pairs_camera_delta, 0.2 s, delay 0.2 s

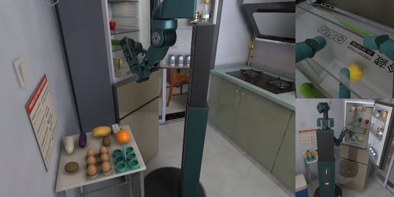R -78 -338 1529, 7 37 93, -87 48 -12, 64, tips 0 -40 152, 35 20 152, -35 20 153. Base. Camera 1529, -2 -91 -42

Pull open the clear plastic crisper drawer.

position x=+11 y=+6 z=-5 grip=+1 thumb thumb_x=+0 thumb_y=+0 thumb_z=+0 index index_x=+0 index_y=+0 index_z=+0 middle middle_x=+0 middle_y=+0 middle_z=+0 | base forward=+0 left=+0 turn_left=+0.0
